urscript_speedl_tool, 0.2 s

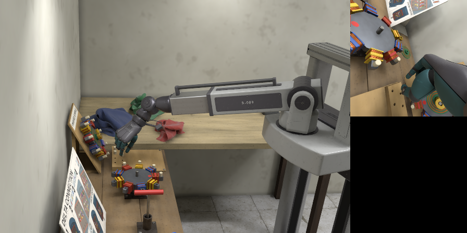R -159 887 1628, -20 97 17, -65 0 -76, 5, tips 15 30 121, 16 65 122, 6 36 86, -8 31 78, -18 32 70. Base. Camera 986, 3 40 92, 100 -7 0

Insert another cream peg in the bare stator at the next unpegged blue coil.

speedl(in_tool([-0.145, -0.151, 0.093, -0.09, 0.00, -0.46]), a=5)
rq_move(245)
set_thumb([-0.004, -0.012, 0.005])
set_index([-0.005, 0.008, 0.002])
set_middle([-0.003, 0.002, 0.005])
set_ring([0.000, 0.003, 0.010])
set_little([-0.004, 0.004, 0.008])
set_base([0.000, 0.000, 0.00])
